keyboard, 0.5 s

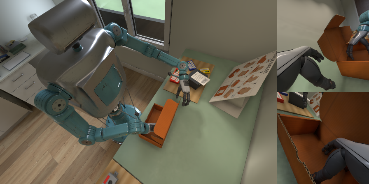R -6 860 245, 4 99 17, 100 -3 -6, 79, tips 15 -2 124, 22 94 125, 5 91 125. L 171 769 399, -25 84 -48, -29 41 87, 78, tips 15 -1 125, 21 -93 126, 4 -93 125. Base. Camera 1638, -12 84 53, 99 15 0

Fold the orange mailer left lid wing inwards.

R> f1 x1 thumb 0 1 1 middle -1 2 0 L> a4
